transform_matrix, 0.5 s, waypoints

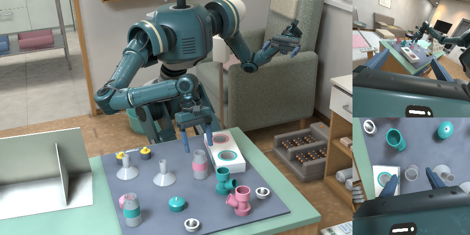R 483 -368 912, 29 -9 -95, -31 -95 0, 74. L 368 212 1052, 30 -95 -7, -95 -31 9, 110. Base. Camera 1396 -1237 1673, -68 58 -46, 67 74 -6
right matrix: 0.907 -0.309 0.286 0.483 -0.295 -0.951 -0.091 -0.368 0.300 -0.001 -0.954 0.912; gripper: 0.074
left matrix: 0.105 -0.947 0.304 0.368 -0.040 -0.310 -0.950 0.212 0.994 0.088 -0.070 1.052; gripper: 0.110
base: 0.000 0.000 0.000

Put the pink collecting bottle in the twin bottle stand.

right matrix: 0.906 -0.308 0.290 0.483 -0.294 -0.951 -0.090 -0.368 0.304 -0.003 -0.953 0.899; gripper: 0.063
left matrix: 0.105 -0.947 0.304 0.369 -0.039 -0.310 -0.950 0.212 0.994 0.088 -0.070 1.052
